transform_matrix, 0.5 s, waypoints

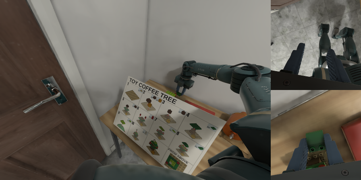R 509 -538 55, 0 -1 -100, -96 -28 0, 31. L 285 269 500, 0 -1 -100, -7 -100 1, 42. Base. Camera 108 -32 554, 71 -28 -65, -37 -93 0
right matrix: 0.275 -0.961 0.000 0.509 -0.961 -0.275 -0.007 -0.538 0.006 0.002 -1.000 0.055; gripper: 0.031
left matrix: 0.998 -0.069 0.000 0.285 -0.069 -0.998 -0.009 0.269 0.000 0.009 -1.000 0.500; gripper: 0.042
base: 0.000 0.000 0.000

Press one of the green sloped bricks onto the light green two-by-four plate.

right matrix: -0.201 -0.980 0.006 0.499 -0.980 0.200 -0.006 -0.500 0.005 -0.007 -1.000 0.124; gripper: 0.000
left matrix: 0.998 -0.069 0.000 0.285 -0.069 -0.998 -0.009 0.269 0.001 0.009 -1.000 0.500
